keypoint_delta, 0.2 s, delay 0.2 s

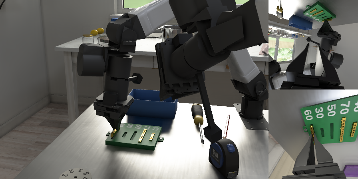R -47 344 729, -13 99 -4, 96 12 -26, 5. L 69 214 592, -29 49 82, -95 -3 -32, 24. Camera 375, 0 32 95, 100 0 0

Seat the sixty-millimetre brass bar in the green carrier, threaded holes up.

R504504501499498498488498500 L500500500504500501496500499
